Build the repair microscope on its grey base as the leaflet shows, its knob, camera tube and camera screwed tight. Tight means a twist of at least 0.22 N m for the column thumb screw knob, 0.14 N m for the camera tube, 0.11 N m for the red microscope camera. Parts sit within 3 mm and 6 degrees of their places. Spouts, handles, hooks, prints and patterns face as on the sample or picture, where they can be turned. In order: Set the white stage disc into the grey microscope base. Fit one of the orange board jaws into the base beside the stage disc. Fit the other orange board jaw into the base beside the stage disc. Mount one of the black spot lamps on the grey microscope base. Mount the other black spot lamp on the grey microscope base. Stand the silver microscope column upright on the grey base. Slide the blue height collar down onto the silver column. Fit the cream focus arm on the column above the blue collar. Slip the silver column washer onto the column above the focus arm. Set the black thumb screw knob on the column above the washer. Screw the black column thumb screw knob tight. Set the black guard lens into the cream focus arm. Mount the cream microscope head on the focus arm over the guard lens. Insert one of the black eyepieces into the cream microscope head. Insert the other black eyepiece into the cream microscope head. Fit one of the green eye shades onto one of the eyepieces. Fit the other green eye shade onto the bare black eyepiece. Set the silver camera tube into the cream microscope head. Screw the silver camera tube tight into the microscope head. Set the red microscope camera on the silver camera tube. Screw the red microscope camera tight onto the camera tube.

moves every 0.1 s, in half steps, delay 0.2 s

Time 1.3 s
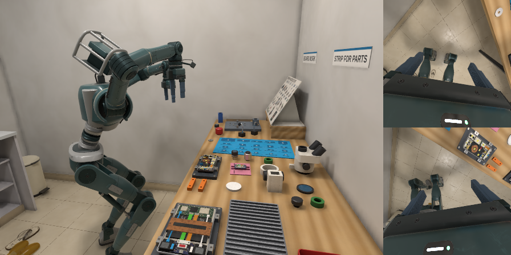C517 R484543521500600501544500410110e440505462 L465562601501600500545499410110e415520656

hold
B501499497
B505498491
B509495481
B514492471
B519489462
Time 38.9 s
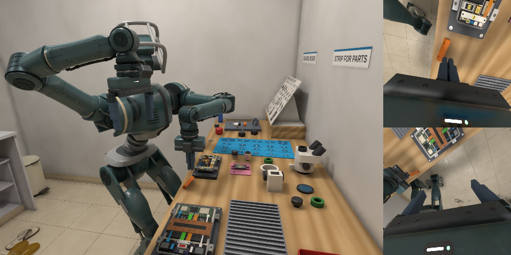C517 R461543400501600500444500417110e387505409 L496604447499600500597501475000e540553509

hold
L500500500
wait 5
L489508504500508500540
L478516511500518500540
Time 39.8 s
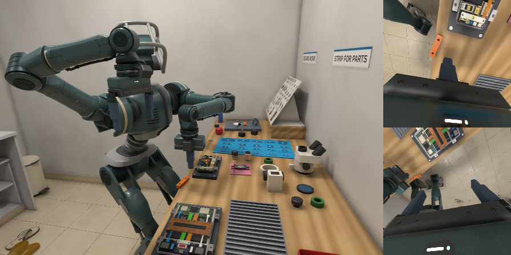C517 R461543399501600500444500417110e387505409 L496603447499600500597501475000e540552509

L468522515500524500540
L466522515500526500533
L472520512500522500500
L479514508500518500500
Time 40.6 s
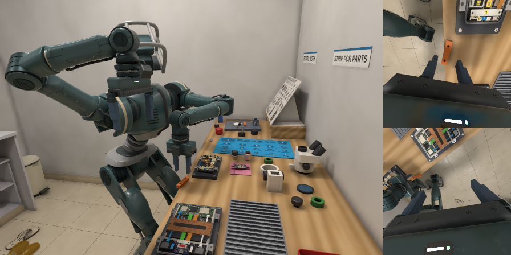C517 R461543399501600500444500417110e387505409 L487609451499600500588500453044e538555507

L500502500
hold
hold
hold
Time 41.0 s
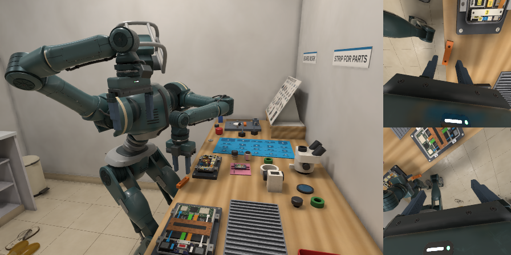C517 R461543399501600500444500417110e387505409 L487609451499600500588500452044e538555507

L500518500
L500538500
L500548500
L500546500
L500538500
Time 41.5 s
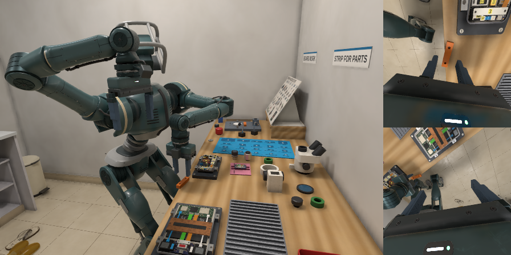C517 R461543400501600500444500417110e387505409 L487613451499600500588501452044e538557507

L500528500
L500514500
hold
hold
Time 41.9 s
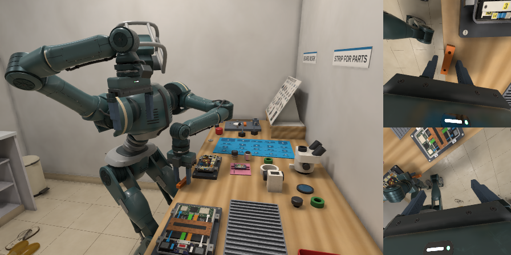C517 R461543399501600500444500417110e387505409 L487621451499600500588500452044e538561507

L500500500498500500460
L500500500500500500460
L500500500500500500461
hold
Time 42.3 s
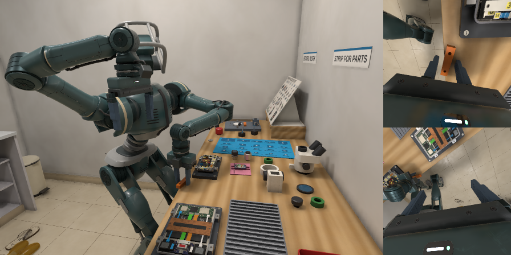C517 R461543399501600500444500417110e387505409 L487622451499600499588500452035e538561507

hold
hold
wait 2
L506488499
L516474497
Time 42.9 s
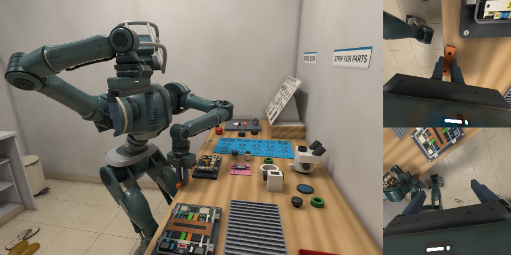C517 R461543399501600500444500417110e387505409 L487622451499600499588500452017e538561507

L531464492
L545462489
L552460485
L552460487
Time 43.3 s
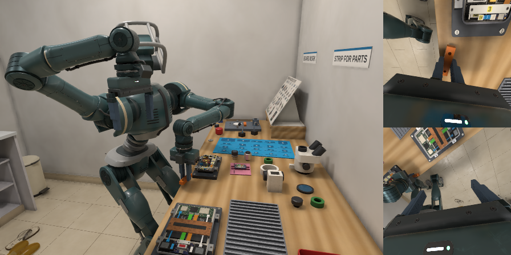C517 R461543400501600500444500417110e387505409 L492617450499600499588500452017e539559508

L543468489
L531478492
L515488495
hold
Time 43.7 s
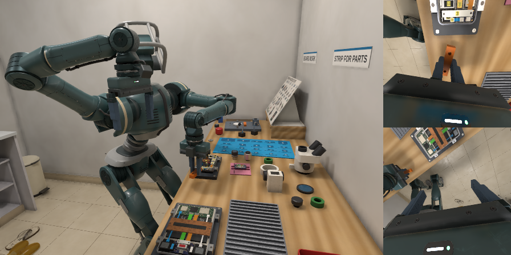C517 R461543400501600500444500417110e387505409 L502609447499600499588500452017e542555511

L500500500
hold
B500500501
B498504509
B494511524
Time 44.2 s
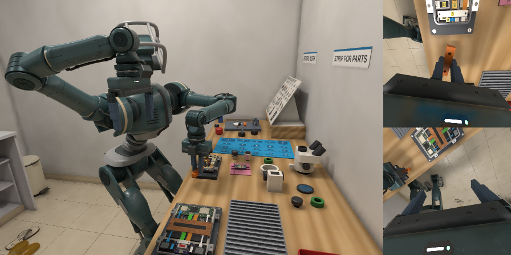C517 R461543399501600500444500417110e387505409 L503608447499600499588500452017e542554512

B490520540
B486526554
B484530563
B483531567
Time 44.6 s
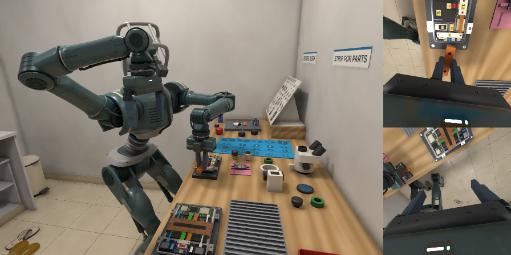C517 R471543408501600500451501413110e395505410 L509608459500600499591500459017e543554523

B484530565
B485527558
B488521546
B492514531
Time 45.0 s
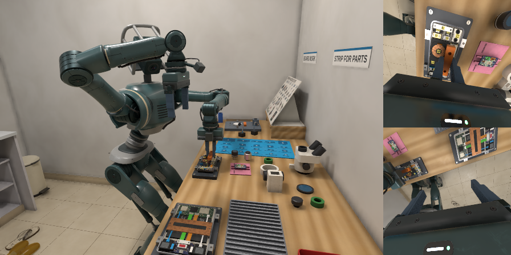C517 R493543431500600500468500405110e417505419 L520608488499600499597500478017e541554557

B497506514
hold
hold
hold
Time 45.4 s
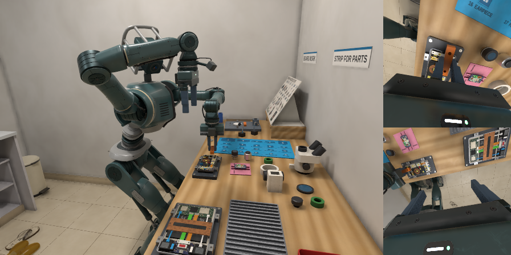C517 R500543441500600500476500403110e427505425 L523608501500600499599500485017e537554575

hold
L501478506
L505458515
L518456547
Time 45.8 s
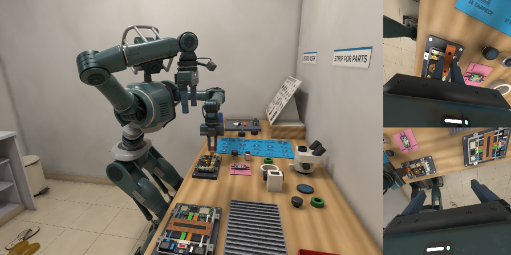C517 R499543441501600500476500403110e427505424 L523608500500600499599500485017e538554574

L529470580
L535482599500502500500
L536492603
L536498603
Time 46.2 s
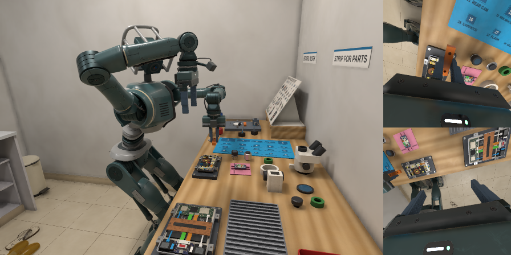C517 R499543441501600500476500403110e427505424 L527600512500600499599500485017e540550584

L536500603502500502500
L536500603
L536500603
L536500603500502500500
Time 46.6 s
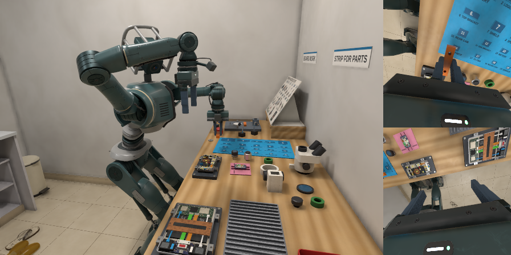C517 R499543441501600500476500403110e427505424 L534599534500600499599500484017e541550606

L536500603
L536500603
L535500601
L535500601
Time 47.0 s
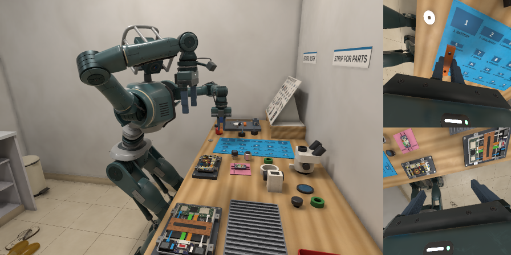C517 R499543441501600500476500403110e427505424 L542599556500600499599500483017e534551628

L536500603502502500500
L536500603
L536500603
L536500603e446494556
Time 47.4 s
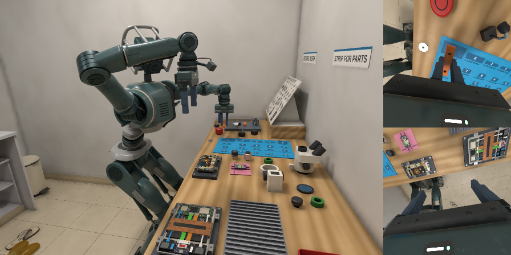C517 R499543441501600500476500403110e427505424 L549599577500600499598499482017e524552646

L536500603e447492548
L535500601500502500500
L535500601
L536500603
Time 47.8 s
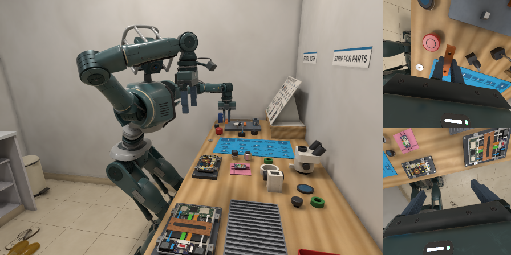C517 R499543441501600500476500403110e427505424 L556599599500600499598499482017e512551658

L536502603
L536502603
L535506601
L534520595502502500500
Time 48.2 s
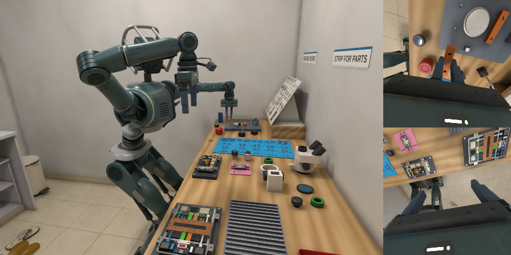C517 R499543441501600500476500403110e427505424 L564600621500600499598500481017e503551664

L530534586
L519540553
L508536521
L503526504
